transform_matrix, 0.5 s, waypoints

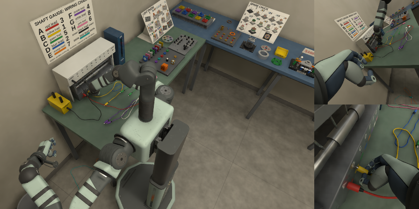R 662 -181 883, 64 29 -71, -10 -88 -46, 2, tips 13 28 90, 16 47 91, 6 38 52, -8 36 47. L 392 303 1100, 4 -41 -91, -67 67 -33, 14, tips 14 -21 90, 14 -58 92, 5 -37 62, -8 -34 56. Base. Camera -226 475 2106, 27 -56 -79, -85 -53 8
right matrix: 0.761 -0.105 0.640 0.662 -0.367 -0.883 0.291 -0.181 0.535 -0.457 -0.711 0.883; gripper: 0.002; thumb: 0.013 0.028 0.090; index: 0.016 0.047 0.091; middle: 0.006 0.038 0.052; ring: -0.008 0.036 0.047
left matrix: -0.745 -0.665 0.045 0.392 -0.621 0.668 -0.409 0.303 0.242 -0.333 -0.911 1.100; gripper: 0.014; thumb: 0.014 -0.021 0.090; index: 0.014 -0.058 0.092; middle: 0.005 -0.037 0.062; ring: -0.008 -0.034 0.056
base: 0.000 0.000 0.000

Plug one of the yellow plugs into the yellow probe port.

right matrix: 0.761 -0.105 0.641 0.668 -0.367 -0.884 0.291 -0.184 0.535 -0.457 -0.711 0.892; gripper: 0.000; thumb: 0.016 0.046 0.080; index: 0.018 0.031 0.081
left matrix: -0.745 -0.665 0.045 0.392 -0.621 0.668 -0.410 0.302 0.243 -0.333 -0.911 1.100; gripper: 0.013; index: 0.014 -0.058 0.091; middle: 0.005 -0.037 0.063; ring: -0.008 -0.033 0.056
